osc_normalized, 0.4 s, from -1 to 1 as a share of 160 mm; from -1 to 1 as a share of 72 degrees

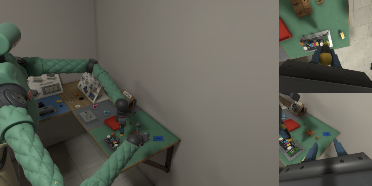R 774 -294 258, 62 63 -47, 79 -50 35, 52. L 687 -117 197, 0 0 -100, -26 -97 0, 29. Base. Camera 285 -1253 1177, 37 79 -49, 92 -40 4

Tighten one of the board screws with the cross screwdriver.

[0.000, 0.000, 0.000, 0.000, 0.000, 0.000, 0.06, 0.001, -0.003, -0.006, -0.001, 0.000, -0.508, 1.00, 0.000, 0.000, 0.000]
